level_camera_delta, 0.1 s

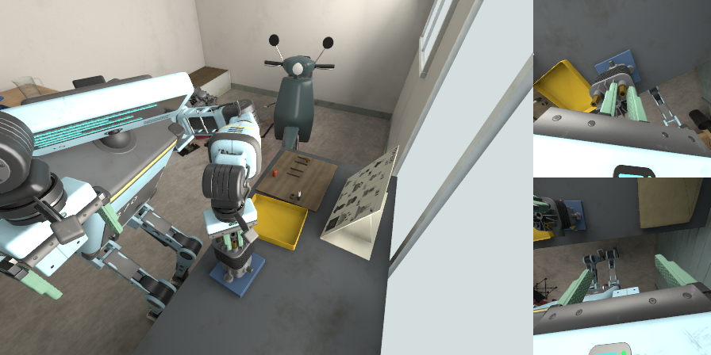R -291 358 205, 0 100 0, -33 0 -95, 110. L -79 527 337, 0 100 0, -93 0 -37, 18. Base. Camera 1484, 0 67 74, 100 0 0

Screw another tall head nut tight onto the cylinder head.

R500500500 L500499500500499500500 B500500500
